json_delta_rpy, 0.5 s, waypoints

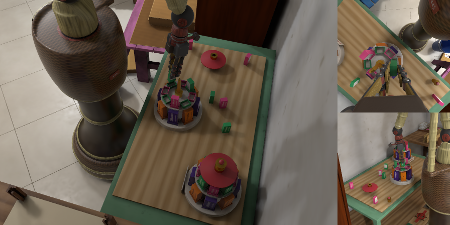R 420 151 994, -3 -13 -99, -93 36 -2, 19. Base. Camera 956 -513 1986, -35 42 -84, 76 65 0

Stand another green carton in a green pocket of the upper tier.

{"arm": {"position": {"x": -0.1, "y": 0.9, "z": 5.2}, "rotation": {"roll": 4.6, "pitch": -1.5, "yaw": 0.2}, "grip": 0.13}, "base": {"forward": 0.0, "left": -0.1, "turn_left": 0.0}}
